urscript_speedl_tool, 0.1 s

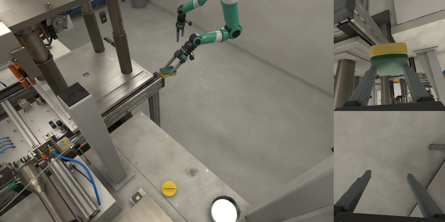R 119 1061 1565, 0 100 0, -48 0 -88, 80. L 11 888 966, -66 66 -36, 48 0 -88, 51. Base. Camera 1946, 0 81 59, 100 0 0

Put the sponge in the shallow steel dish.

speedl(in_tool([0.000, 0.000, 0.000, 0.00, 0.00, 0.00]), a=5) # right
rq_move(0) # right
speedl(in_tool([0.000, 0.000, 0.000, 0.00, 0.00, 0.00]), a=5) # left
rq_move(96) # left
set_base([-0.208, 0.188, -0.01])
